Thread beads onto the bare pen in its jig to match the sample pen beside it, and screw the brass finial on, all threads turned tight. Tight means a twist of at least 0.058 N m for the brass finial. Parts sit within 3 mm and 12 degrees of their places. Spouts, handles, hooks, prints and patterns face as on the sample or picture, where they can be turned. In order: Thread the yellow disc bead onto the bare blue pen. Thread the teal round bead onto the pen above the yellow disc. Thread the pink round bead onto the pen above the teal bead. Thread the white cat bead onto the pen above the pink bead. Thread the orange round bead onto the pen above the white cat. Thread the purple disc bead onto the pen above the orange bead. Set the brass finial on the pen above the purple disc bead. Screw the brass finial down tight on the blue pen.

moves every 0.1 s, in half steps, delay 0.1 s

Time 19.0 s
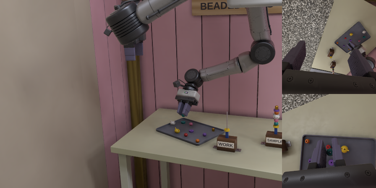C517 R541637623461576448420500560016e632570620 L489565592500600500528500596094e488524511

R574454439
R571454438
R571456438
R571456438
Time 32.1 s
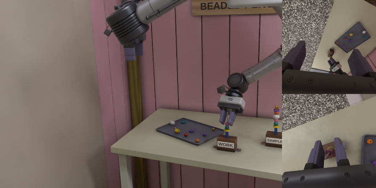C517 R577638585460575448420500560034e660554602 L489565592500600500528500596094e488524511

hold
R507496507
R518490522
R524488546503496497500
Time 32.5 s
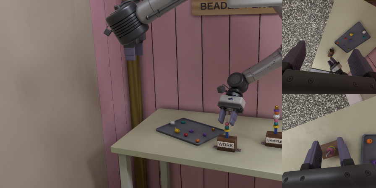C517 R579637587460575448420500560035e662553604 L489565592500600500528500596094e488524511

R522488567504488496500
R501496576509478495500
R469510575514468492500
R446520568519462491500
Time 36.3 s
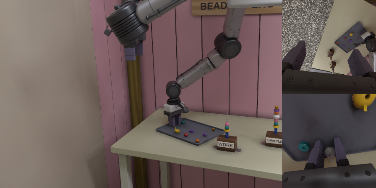C517 R531665660500600500422500438025e595569653 L489565592500600500528500596094e488524511

R500490500500500500496
R500470500
R506450492e538494522
R516438476500496500500
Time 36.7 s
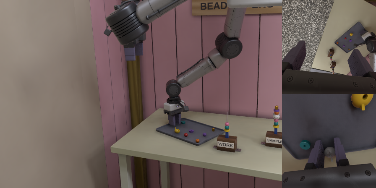C517 R531661660500600500422500438024e600568655 L489565592500600500528500596094e488524511

R533438453500492500500
R546446432500490500500
R555454418500488500500
R556456414500488500500
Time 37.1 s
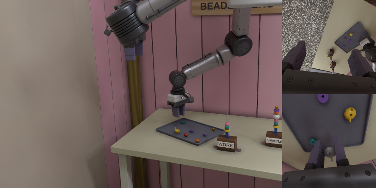C517 R537650651500600500424500435024e610567657 L489565592500600500528500596094e488524511

R556456414499488499500
R556456414499488499500
R556456414500486500500
R556456414500486500500
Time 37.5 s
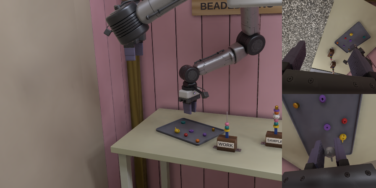C517 R551639631500600500431500427024e626566653 L489565592500600500528500596094e488524511

R556456414499488499500e540494481
R555456415499488499500e536496480
R555458415500488500500e536496474
R556458414500488500500
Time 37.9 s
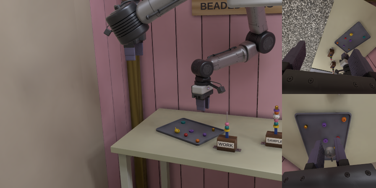C517 R563629613500600500439500421024e635565648 L489565592500600500528500596094e488524511

R556464414500488500500
R558474413500488500500
R552486421500488500500
R540494440499490499500
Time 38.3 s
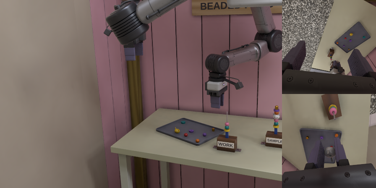C517 R575623594500600500446500416024e642565640 L489565592500600500528500596094e488524511

R524500467
R510502488
hold
hold
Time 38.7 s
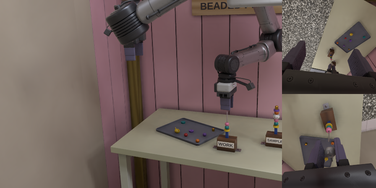C517 R579622588500600500449500414024e643564637 L489565592500600500528500596094e488524511

R504502496
R510504493
R516506491
R514506492
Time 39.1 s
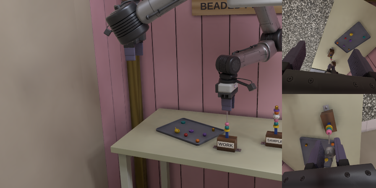C517 R581623587501600500449500414024e644564637 L489565592500600500528500596094e488524511

R509504495
R503504500
R500506500
R499508501
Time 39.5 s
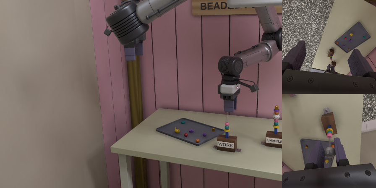C517 R582624586501600500449500414024e645564636 L489565592500600500528500596094e488524511

R500514500
R500522500
R500542500e489506502
R497556500
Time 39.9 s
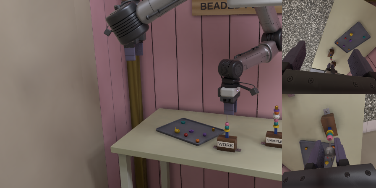C517 R582630586501600500449500414024e644564636 L489565592500600500528500596094e488524511

R499548501
R500530500
hold
R500504500
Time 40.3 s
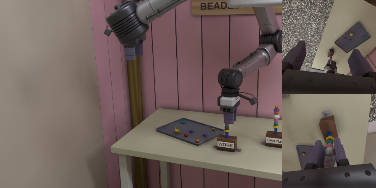C517 R582637586500600500449500414024e642565636 L489565592500600500528500596094e488524511

hold
hold
R500502500500500500510
R500502500500500500509
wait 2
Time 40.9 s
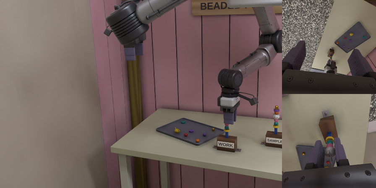C517 R582637586500600500449500414028e642565635 L489565592500600500528500596094e488524511

hold
hold
R500488500
R500468500
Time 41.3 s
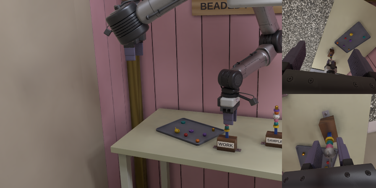C517 R582637586500600500449500414033e642565635 L489565592500600500528500596094e488524511

R501446501
R501426501
R494416503e510494510
R486414508e498498510
